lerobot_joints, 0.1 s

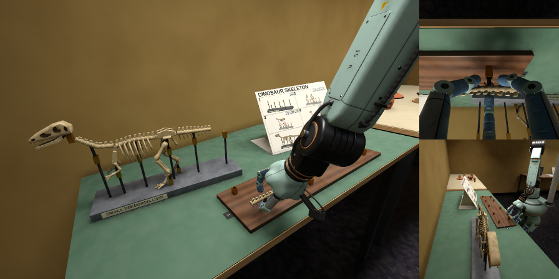R joints -46 24 130 -100 27 79, 370 268 48, 53 1 -85, 42 87 27, 34, tips 0 -25 147, 21 13 147, -22 13 147. Torso joints 284. Base. Camera 70 576 408, 82 -41 -39, -48 -87 -9
{"j1.pos": -45.9, "j2.pos": 24.3, "j3.pos": 130.5, "j4.pos": -99.9, "j5.pos": 27.3, "j6.pos": 79.4, "grip.pos": 24, "thumb_x.pos": 0.0, "thumb_y.pos": -24.6, "thumb_z.pos": 146.8, "index_x.pos": 21.3, "index_y.pos": 12.7, "index_z.pos": 146.8, "middle_x.pos": -21.8, "middle_y.pos": 12.7, "middle_z.pos": 146.7, "t1.pos": 283.8, "forward.pos": 0.0, "left.pos": 0.0, "turn_left.pos": 0.0}

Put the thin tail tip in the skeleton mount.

{"j1.pos": -45.9, "j2.pos": 24.3, "j3.pos": 130.5, "j4.pos": -100.1, "j5.pos": 27.3, "j6.pos": 79.5, "grip.pos": 17, "thumb_x.pos": 0.0, "thumb_y.pos": -17.6, "thumb_z.pos": 146.8, "index_x.pos": 16.3, "index_y.pos": 8.7, "index_z.pos": 146.8, "middle_x.pos": -16.8, "middle_y.pos": 9.7, "middle_z.pos": 146.7, "t1.pos": 283.8, "forward.pos": 0.0, "left.pos": 0.0, "turn_left.pos": 0.0}
